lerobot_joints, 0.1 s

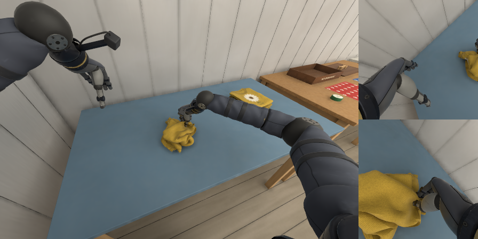R joints 72 43 -76 92 60 -59 30, 630 -166 34, 0 1 -100, 93 38 0, 0, tips 15 37 125, 21 52 126, 1 51 126, -13 47 122, -28 49 109. L joints 101 35 -70 100 70 -97 60, 568 128 283, 0 0 -100, -100 0 0, 96, tips 15 12 123, 21 -106 124, 4 -106 125, -13 -107 122, -28 -104 102. Torso joints 593. Base. Head -13 41. Camera 132 -20 513, 73 -17 -66, -23 -97 0
{"right_j1.pos": 72.3, "right_j2.pos": 42.9, "right_j3.pos": -75.8, "right_j4.pos": 92.0, "right_j5.pos": 60.1, "right_j6.pos": -58.9, "right_j7.pos": 29.7, "right_grip.pos": 0, "right_thumb_x.pos": 14.7, "right_thumb_y.pos": 36.9, "right_thumb_z.pos": 125.0, "right_index_x.pos": 21.3, "right_index_y.pos": 52.5, "right_index_z.pos": 126.3, "right_middle_x.pos": 1.2, "right_middle_y.pos": 51.5, "right_middle_z.pos": 126.0, "right_ring_x.pos": -12.6, "right_ring_y.pos": 46.9, "right_ring_z.pos": 121.7, "right_little_x.pos": -27.8, "right_little_y.pos": 49.2, "right_little_z.pos": 109.5, "left_j1.pos": 100.6, "left_j2.pos": 35.3, "left_j3.pos": -70.5, "left_j4.pos": 100.0, "left_j5.pos": 69.5, "left_j6.pos": -96.9, "left_j7.pos": 59.8, "left_grip.pos": 100, "left_thumb_x.pos": 15.1, "left_thumb_y.pos": 12.0, "left_thumb_z.pos": 123.1, "left_index_x.pos": 21.1, "left_index_y.pos": -105.7, "left_index_z.pos": 124.2, "left_middle_x.pos": 4.0, "left_middle_y.pos": -106.2, "left_middle_z.pos": 125.3, "left_ring_x.pos": -12.5, "left_ring_y.pos": -106.9, "left_ring_z.pos": 121.5, "left_little_x.pos": -28.1, "left_little_y.pos": -104.4, "left_little_z.pos": 102.2, "t1.pos": 593.0, "forward.pos": 0.0, "left.pos": 0.0, "turn_left.pos": 0.0, "pan.pos": -13.4, "tilt.pos": 41.0}

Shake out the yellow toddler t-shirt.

{"right_j1.pos": 74.2, "right_j2.pos": 43.1, "right_j3.pos": -76.8, "right_j4.pos": 92.9, "right_j5.pos": 60.9, "right_j6.pos": -59.6, "right_j7.pos": 30.5, "right_grip.pos": 0, "right_thumb_x.pos": 21.7, "right_thumb_y.pos": 82.3, "right_thumb_z.pos": 99.1, "right_index_x.pos": 18.3, "right_index_y.pos": 25.0, "right_index_z.pos": 112.2, "right_middle_x.pos": 5.4, "right_middle_y.pos": 37.2, "right_middle_z.pos": 118.2, "right_ring_x.pos": -12.5, "right_ring_y.pos": 47.1, "right_ring_z.pos": 121.7, "right_little_x.pos": -27.7, "right_little_y.pos": 49.2, "right_little_z.pos": 109.5, "left_j1.pos": 100.5, "left_j2.pos": 35.4, "left_j3.pos": -70.5, "left_j4.pos": 100.1, "left_j5.pos": 69.5, "left_j6.pos": -96.8, "left_j7.pos": 59.9, "left_grip.pos": 100, "left_thumb_x.pos": 15.1, "left_thumb_y.pos": 12.0, "left_thumb_z.pos": 123.1, "left_index_x.pos": 21.1, "left_index_y.pos": -105.7, "left_index_z.pos": 124.2, "left_middle_x.pos": 4.0, "left_middle_y.pos": -106.2, "left_middle_z.pos": 125.3, "left_ring_x.pos": -12.5, "left_ring_y.pos": -106.9, "left_ring_z.pos": 121.5, "left_little_x.pos": -28.1, "left_little_y.pos": -104.4, "left_little_z.pos": 102.2, "t1.pos": 593.7, "forward.pos": 0.0, "left.pos": 0.0, "turn_left.pos": 0.0, "pan.pos": -13.4, "tilt.pos": 41.0}
